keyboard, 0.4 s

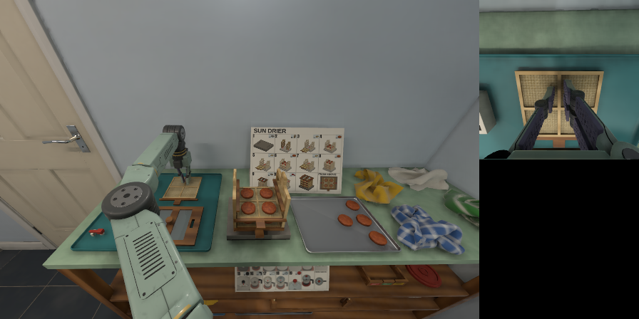R -267 514 607, 0 100 0, 100 0 -1, 16. Base. Camera 541, 0 55 84, 100 0 0

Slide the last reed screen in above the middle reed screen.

> f2 x8
